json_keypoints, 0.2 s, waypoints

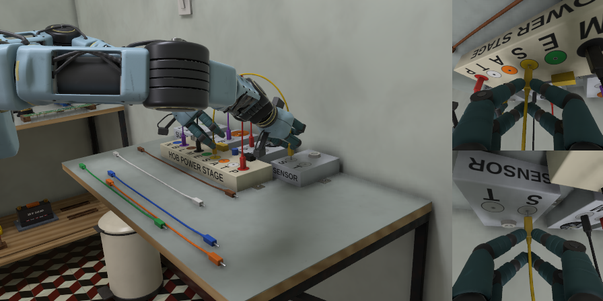R 703 -200 895, 77 23 -60, -26 96 3, 4, tips 19 -8 129, 19 12 131, -19 4 130, -19 -5 130. L 584 -45 890, 54 -38 -75, 50 86 -7, 4, tips 18 10 129, 19 -11 130, -19 -5 128, -19 4 128. Base. Camera -4 -941 1199, 54 78 -30, 81 -58 -7
{"right": {"points": [610.6, -227.3, 966.6, 706.2, -211.8, 894.7, 699.9, -188.5, 895.4], "thumb": [19.0, -8.3, 129.5], "index": [18.6, 12.1, 130.8], "middle": [-18.6, 3.8, 130.0], "ring": [-18.6, -5.2, 129.6]}, "left": {"points": [518.4, 0.4, 980.0, 589.7, -34.5, 889.2, 577.7, -55.4, 891.0], "thumb": [18.3, 9.9, 129.4], "index": [18.6, -10.5, 130.4], "middle": [-18.6, -4.8, 128.0], "ring": [-18.6, 4.3, 128.2]}, "base": [0.0, 0.0, 0.000]}

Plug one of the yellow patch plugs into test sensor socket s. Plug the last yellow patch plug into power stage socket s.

{"right": {"points": [610.9, -228.7, 963.7, 705.9, -210.5, 891.9, 700.6, -191.2, 892.7], "thumb": [18.5, 19.8, 110.9], "index": [18.6, -32.8, 89.9], "middle": [-18.6, -36.5, 91.5], "ring": [-18.6, 34.6, 92.5]}, "left": {"points": [520.4, -1.0, 979.4, 589.7, -36.9, 887.7, 579.8, -54.2, 889.1], "thumb": [18.5, -18.2, 112.3], "index": [19.6, 33.3, 89.5], "middle": [-18.6, 32.0, 96.1], "ring": [-18.6, -31.9, 95.1]}, "base": [0.2, 0.0, 0.000]}
